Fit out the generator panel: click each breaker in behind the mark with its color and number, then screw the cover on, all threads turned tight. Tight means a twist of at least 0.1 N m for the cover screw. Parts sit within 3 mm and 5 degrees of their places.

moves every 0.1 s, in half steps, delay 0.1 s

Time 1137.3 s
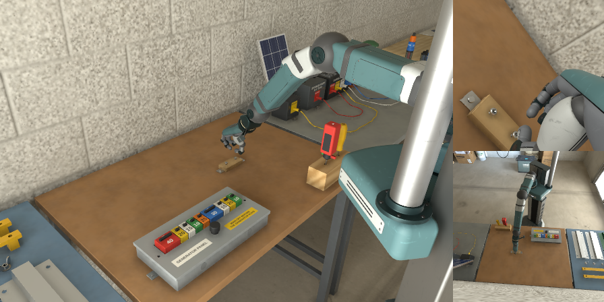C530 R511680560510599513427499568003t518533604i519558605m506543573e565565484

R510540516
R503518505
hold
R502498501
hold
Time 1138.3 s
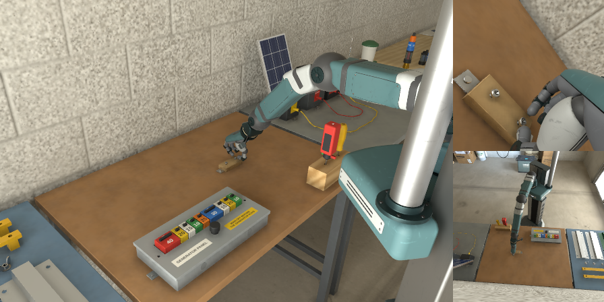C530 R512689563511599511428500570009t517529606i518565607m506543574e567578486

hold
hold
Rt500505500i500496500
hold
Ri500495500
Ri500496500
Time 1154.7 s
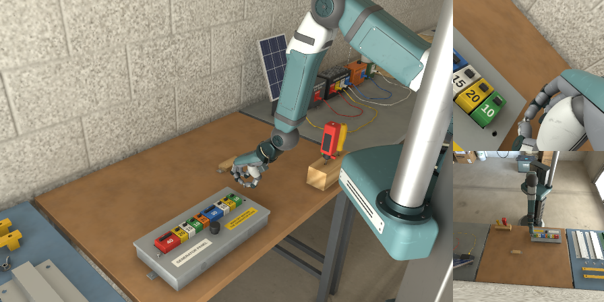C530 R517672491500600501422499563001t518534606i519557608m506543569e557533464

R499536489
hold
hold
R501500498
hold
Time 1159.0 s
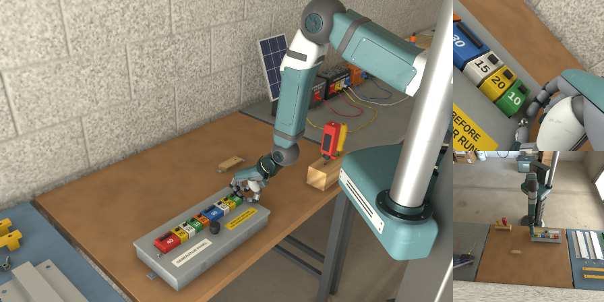C530 R517681489500600500422500563011t518528607i518563608m506543571e554541465

R508450507500504500500
R507470506t500501500m500500501
R503490503
hold
hold
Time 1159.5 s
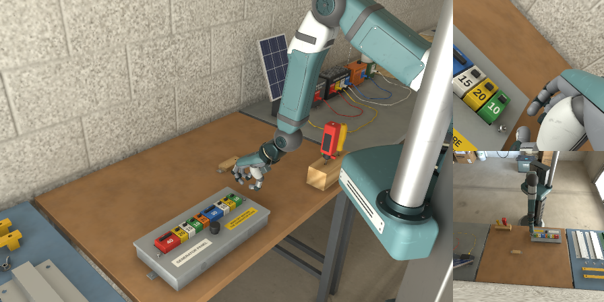C530 R518671490500600500423499564010t518529606i518564608m506543574e557532463

hold
Rt500497504i499504506m500500504
Rt500487514i498517515m499505522
Rt501475517i500532516m498527543
Rt499466512i503534508m497552544
Rt499472504i505522502m498555527
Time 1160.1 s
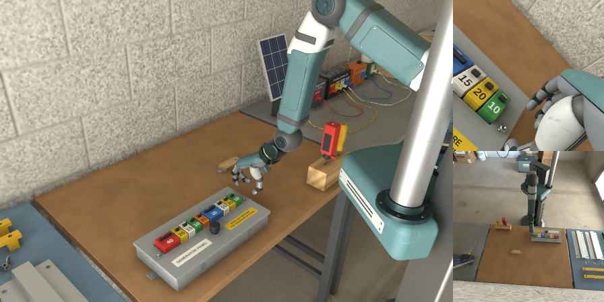C530 R519671490500600500423500564048t518511622i516590625m504557609e558532463

Rt497484499i504510499m501534507
Rt498494498m501517500
hold
R505496504t499505501i500491502m500493500
R528482517505500497500t500516501i500488501m500489500
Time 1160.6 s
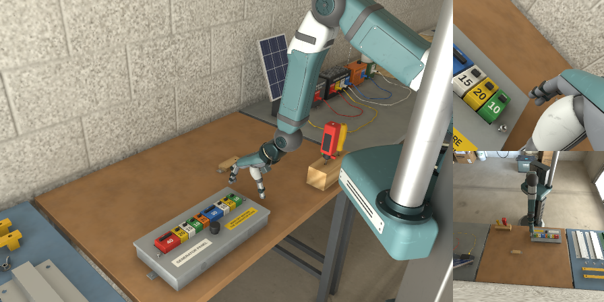C530 R519671490500600500423500564096t516489623i521606624m504605626e557532463

R555466531512498495500t500516501i500486501m500489500
R577452542516498494500t500512500i500490500m500489500
R591446550517500493500t500504500i500497500m500496500
R597444554518502489500t501520499i500487500m500491499
R598444555518502489500t500506500i500499500m500498500
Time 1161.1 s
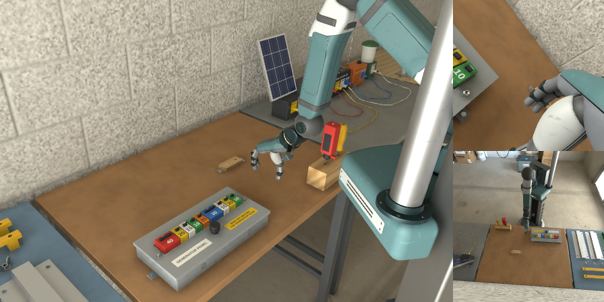C530 R534662499504599511423496564068t515506624i521589626m504589626e568523466

R598444555519502487500t501518498i500489499m500492499
R598444557517502484500t499491500i500503499m500501500
R600444557517502484500
R600444557517502484500
R598444557516504482500
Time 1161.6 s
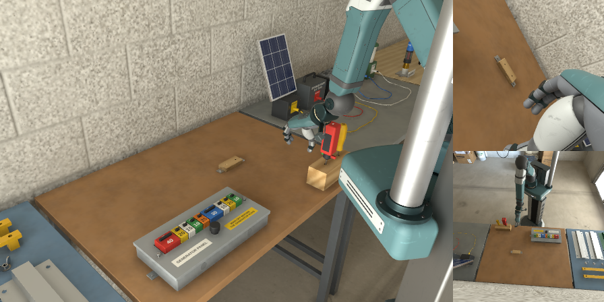C530 R562645515517594528423495564060t515510624i521585625m504586625e587511465

R596446556514504481500
R582454546513502485500
R563466534510502488500
R536482519504502493500
R514494508
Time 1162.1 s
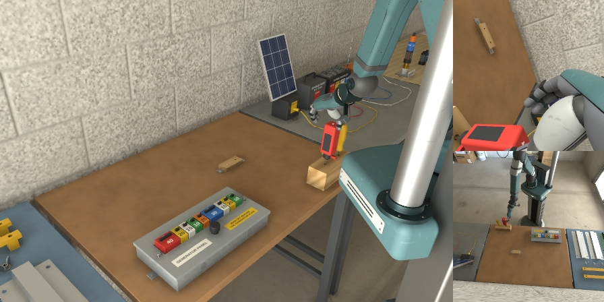C530 R583632527530588538424497565063t515508624i521586625m504586625e600503461

hold
hold
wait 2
R505518510500502500500
R511534520498504499500
R513542525498504499500
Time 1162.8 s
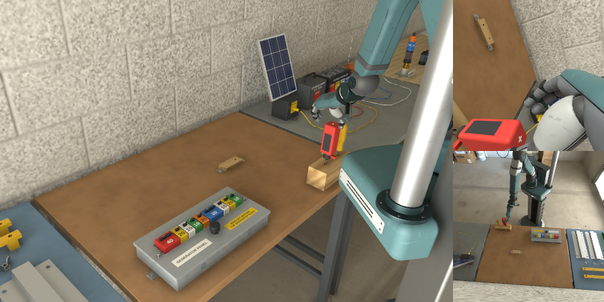C530 R584634528531587538425498566063t515508624i521586625m504586625e601504462

R515540521498504499500
R516538517501502498500
R514536515
R510522509501500498500
hold
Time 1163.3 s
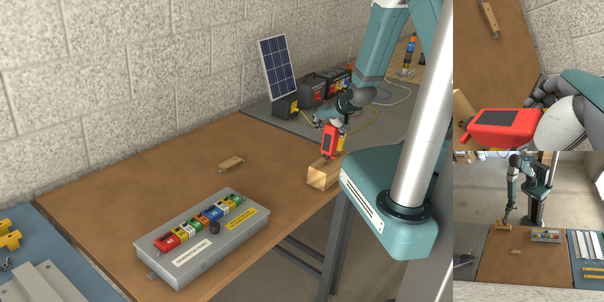C530 R588644534533587536427500568063t515508624i521586625m504586625e600513472

hold
Rt500507500i500493500m500494500
Rt500513500i500487500m500488500
Rm500488500
R500500500t500503500i500498500m500499500
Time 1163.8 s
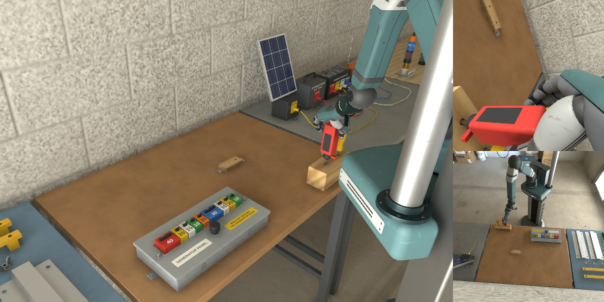C530 R588645534534587536427500568051t515514624i521579625m504581625e600513473

Rt501512498i500493499m500497499
Rt502524494i500485497m500493498
R500496500t503530491i500480495m500490497
R500468500t502527492i499480495
R500438500t502527492i499479495m500490498
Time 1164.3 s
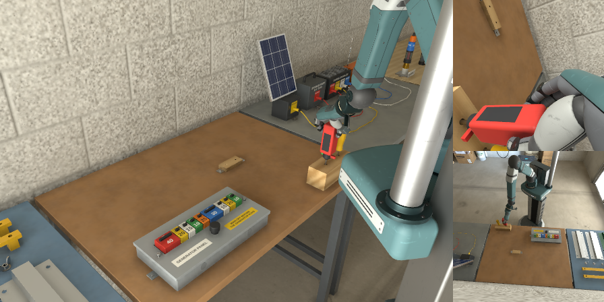C530 R588645534534587536427500568037t515522624i521574625m504575625e600513473

R501422498t502524493i499481495m500491498
R499418496t502521495i499484497m500493499
R490422491500498500500t501516496i499488498m500495499
R477434480500494500500t501517496
R452460458500486500500t502527492i500480495m500491498
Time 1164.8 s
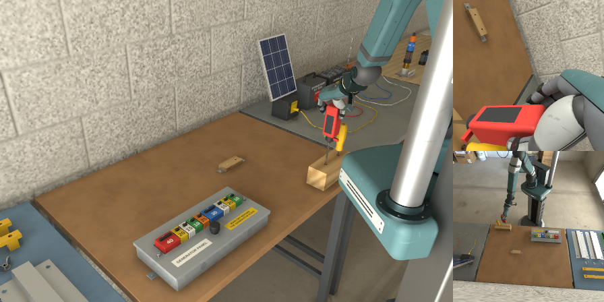C530 R587626533533587536426500568037t515522624i521573625m504574625e604501457

R429482439500478500500t502529491i500479494m500491497
R417496429500474500500t502531490i499477493m500489497
R414498426500474500500
R414498426500472500500
R414496426500472500500
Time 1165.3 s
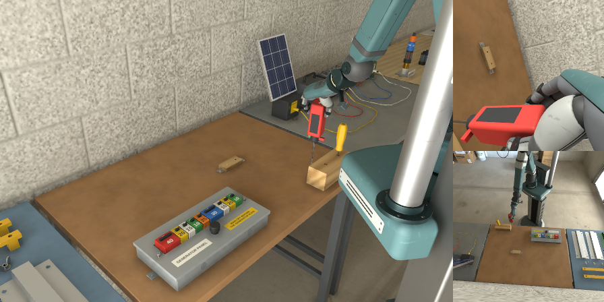C530 R570621518526587542415500552036t515522624i521572625m504573625e600496446

R412496425499472502500
R410498423499470502500
R410498423500470500500
R412496425499470502500
R412496425499470502500
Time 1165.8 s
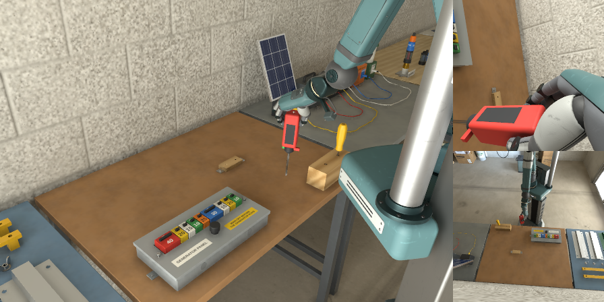C530 R549620501515587547405500530036t515522624i521572625m504573625e595494438

R410496423498470501500
R410496423498470501500
R410498423499472502500
R412498424499472502500
R412496424500472500500
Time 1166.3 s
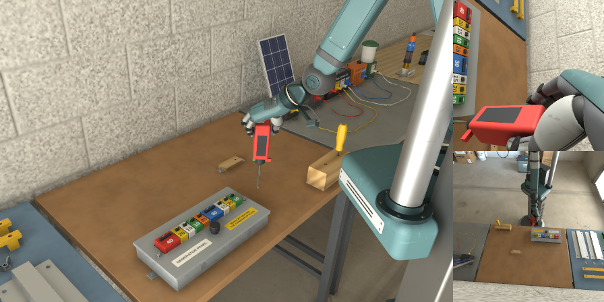C530 R524620480501587550400500501036t515522624i521572625m504573625e588495433

R411496421500474500500
R413496422498476501500
R411496421499476502500
R411496421499476502500
R413498422499478502500
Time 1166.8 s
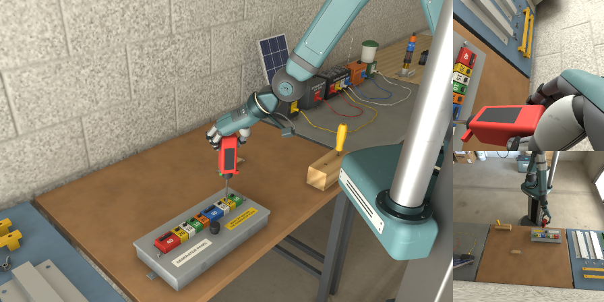C530 R501619461489587548403500478036t515522624i520572625m504573625e579498428

R412498424499480502500
R414496424500480500500
R414496424500482500500
R413496422499482502500
R416500425499484502500
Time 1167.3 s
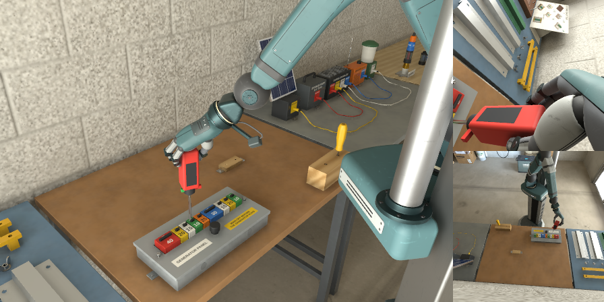C530 R478618442481587545408501460036t515522624i520572625m504573625e569503423

R430518435499488502500
R446540450499490502500
R469550470t501531490i500478494
R489546488
R499526496
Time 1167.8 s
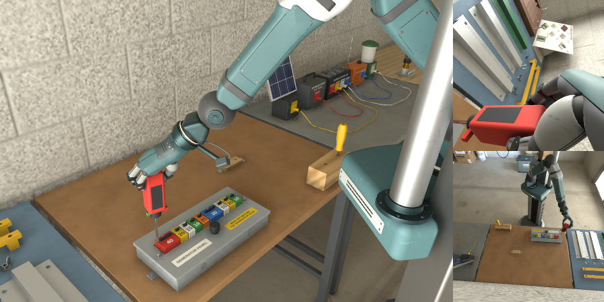C530 R461626428476587543413500450036t515522624i521572625m504573625e556512419

R502508499500500500500
R502500499
hold
hold
hold
hold
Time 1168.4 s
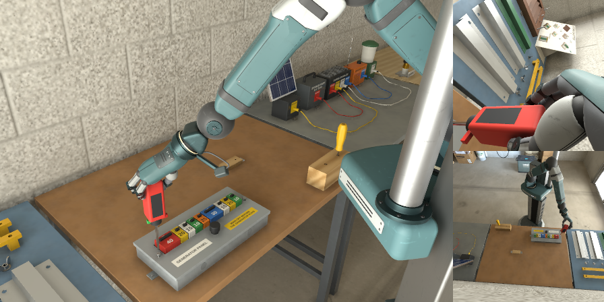C530 R461629427475587543413500450036t514522624i521572625m504573625e554514419

hold
R502496501
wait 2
R502498499
hold
R502500499498502501500
R502502499
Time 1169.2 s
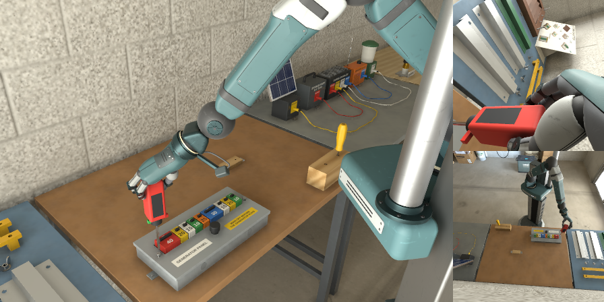C530 R461629427475587543413500450036t514522624i521572625m504573625e554514419

R500502500498502501500
R500500500t503532490
hold
hold
hold
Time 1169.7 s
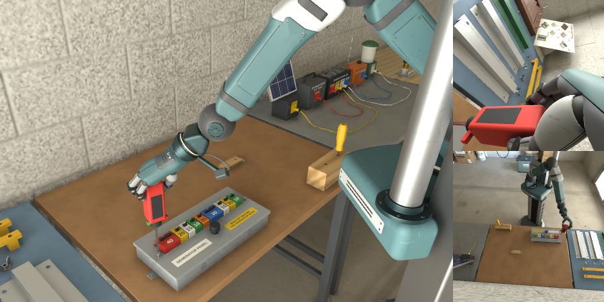C530 R461630427475587542412498452036t514522624i521572625m504573625e554515419

R500496500
hold
R502500501
R502506501
R502508501
R500508500
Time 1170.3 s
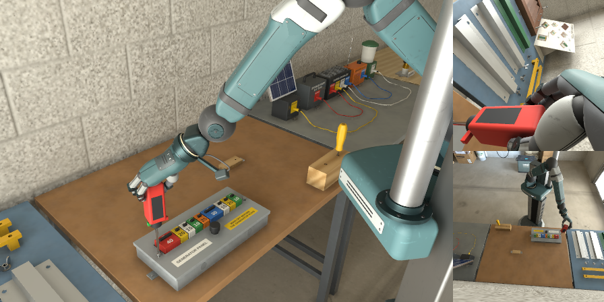C530 R461631427475587542412499452036t514522624i521572625m504573625e553515419

R500508500
R502508501t504532490
hold
hold
hold
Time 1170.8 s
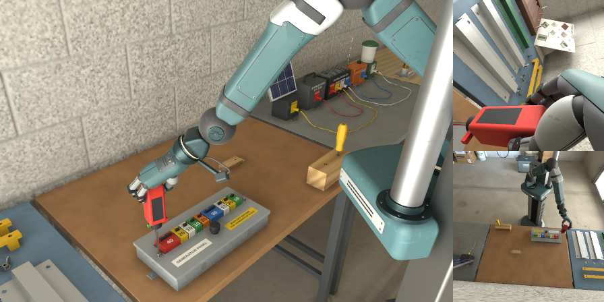C530 R461632427475587542412498452036t514522624i521572625m504573625e552516419

hold
hold
hold
Rt506531490
hold
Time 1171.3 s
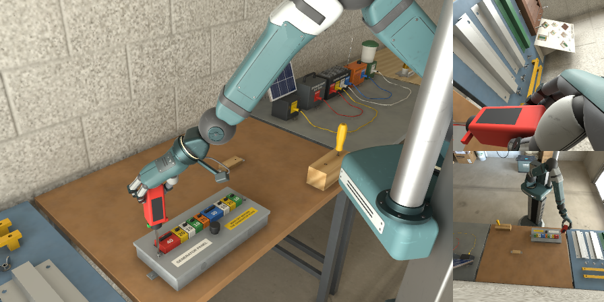C530 R461632427475587542413498452036t514522624i521572625m504573625e552516419

hold
hold
hold
hold
hold
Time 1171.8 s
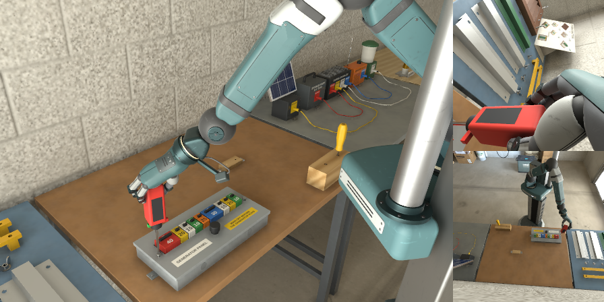C530 R461632427475587542413498452036t514521624i521572625m504573625e552516419

R501506498
hold
R502508501
R502508501
hold
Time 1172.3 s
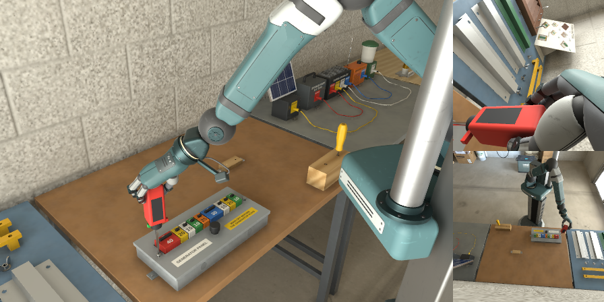C530 R461632427475587542413498452036t514522624i521572625m504573625e552516419

hold
R502510499
hold
hold
R500510500
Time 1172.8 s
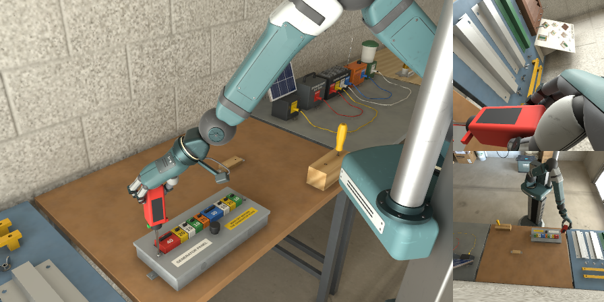C530 R461632427475587542413498452036t514522624i521572625m504573625e552516419

R500512500
hold
hold
R502512499t507532490m501489497
hold
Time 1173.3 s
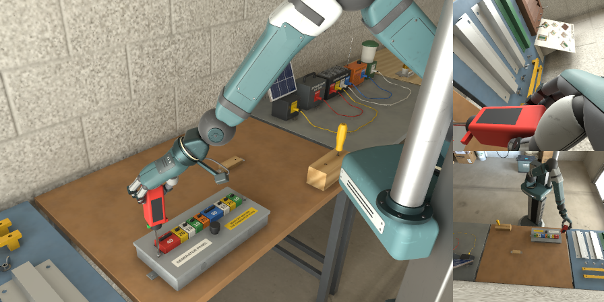C530 R461633427475587542413498452036t514522624i521572625m504573625e552516419

hold
R502514501
hold
hold
R504514499
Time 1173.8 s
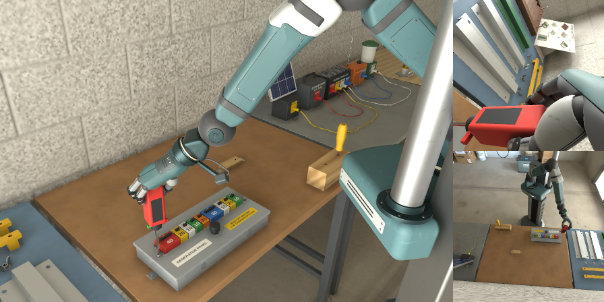C530 R461633427475587542413498451036t514522624i521572625m505573625e552517419

hold
Rt508532490
hold
hold
hold
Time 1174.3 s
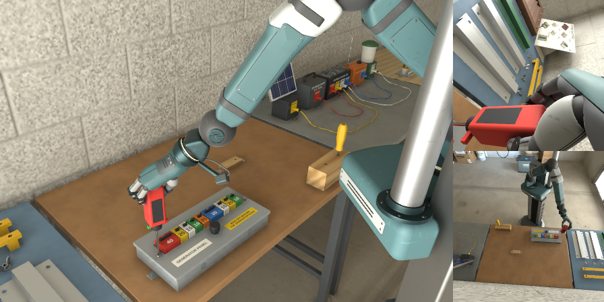C530 R461633427475587542413498451036t515522624i521572625m505573625e552517419

hold
hold
hold
hold
hold
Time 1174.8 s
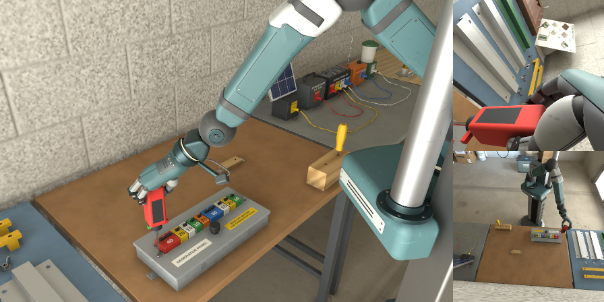C530 R461633427475587542413498451036t515521624i522572625m505573625e552517419

R500510500
hold
hold
hold
hold
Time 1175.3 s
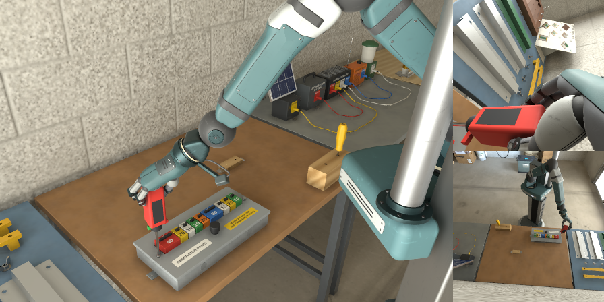C530 R461633426475587542413498451036t513521624i522571625m505573625e552517419

Rt511532490i498479494
hold
Rt515534489i498481494
hold
R505504512t518535489i499483495
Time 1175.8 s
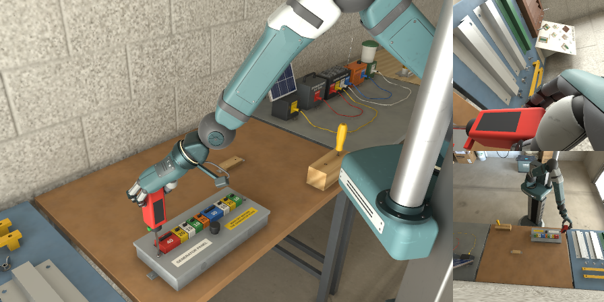C530 R461634425474587542413498450036t508520624i521569625m506573624e551517418

R504502514
R505498510501500498500t519535488
R511496503506496502500
R518494497509490505500
R521492494512488508500
R523492494512488510500t517534488i498481494m498489497
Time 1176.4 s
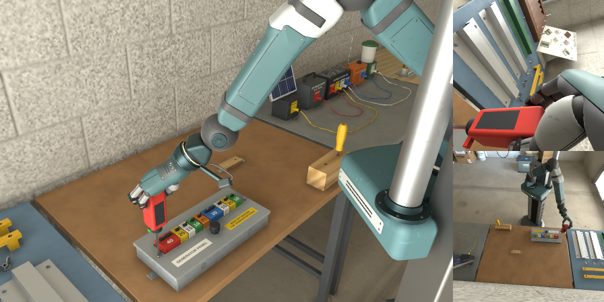C530 R462633423471585544416499446036t512520625i522570625m506573625e552516417

R522490496510492509500
R520486498506494508500
R517486499505496506500
R515484500505496506500t503533489i499480494m500489497
R514484502504498507500
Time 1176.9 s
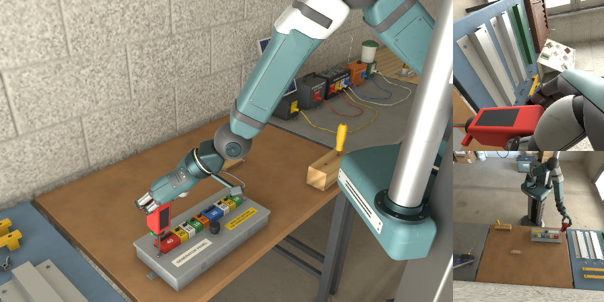C530 R465634420462579548422500437036t515521625i522571625m504573625e553515415

R511482503502500507500
hold
hold
R508480500503498505500
R514480496506496508500
